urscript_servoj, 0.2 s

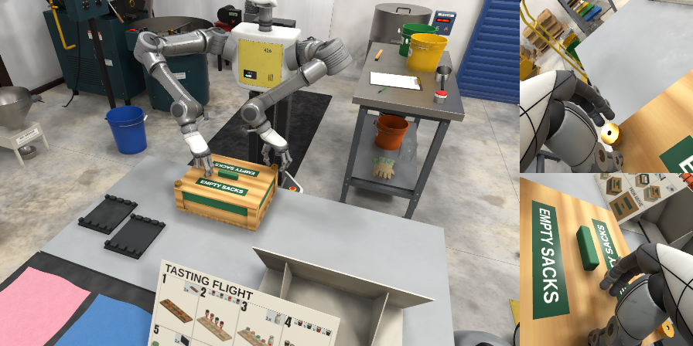R joints 93 45 -105 98 70 -25 39, 732 -24 129, 1 1 -100, 65 76 1, 55, tips 13 15 135, 26 86 135, 7 87 135, -11 43 71. L joints 104 46 -115 115 86 -88 169, 624 232 132, 0 0 -100, -12 -99 0, 43, tips 14 -21 134, 26 -80 135, 7 -80 135, -11 -43 71. Torso joints 714. Base. Camera 1699 489 918, -77 -23 -60, -30 95 2
servoj([1.6206, 0.7887, -1.8323, 1.7091, 1.2213, -0.4408, 0.6745]) # right
rq_move(119) # right
set_thumb([0.013, 0.015, 0.135]) # right
set_index([0.026, 0.086, 0.135]) # right
set_middle([0.007, 0.087, 0.135]) # right
set_ring([-0.011, 0.043, 0.071]) # right
servoj([1.8074, 0.8070, -2.0040, 2.0103, 1.4946, -1.5404, 2.9449]) # left
rq_move(150) # left
set_thumb([0.014, -0.021, 0.134]) # left
set_index([0.026, -0.080, 0.135]) # left
set_middle([0.007, -0.080, 0.135]) # left
set_ring([-0.011, -0.043, 0.071]) # left
set_torso([0.714])
set_base([0.000, 0.000, 0.0000])

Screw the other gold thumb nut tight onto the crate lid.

servoj([1.6131, 0.7897, -1.8302, 1.7069, 1.2063, -0.4363, 0.6813]) # right
set_thumb([0.013, 0.015, 0.134]) # right
servoj([1.8072, 0.8043, -2.0028, 2.0018, 1.4960, -1.5410, 2.9378]) # left
set_base([0.000, 0.000, 0.0003])
